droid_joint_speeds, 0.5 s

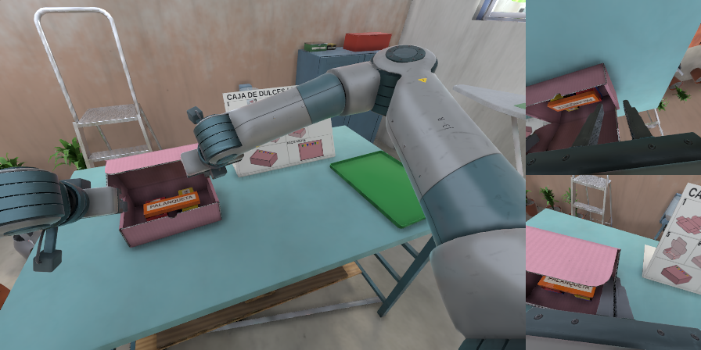R joints 108 28 -106 120 -125 76 92, 666 -67 938, 69 6 -72, 13 -99 4, 2. L joints 91 44 -86 135 50 -91 82, 609 174 930, 69 -2 -72, 9 99 6, 44. Torso joints 573. Base. Head -21 37. Camera 134 -30 1314, 74 -28 -61, -35 -94 0

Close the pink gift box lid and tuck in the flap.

[0.00, 0.00, 0.00, 0.00, 0.00, 0.00, 0.00, 1.00, 0.04, -0.05, -0.01, -0.23, 0.02, 0.11, -0.10, 0.66, -0.002, 0.000, 0.000, 0.000, 0.00, 0.00]
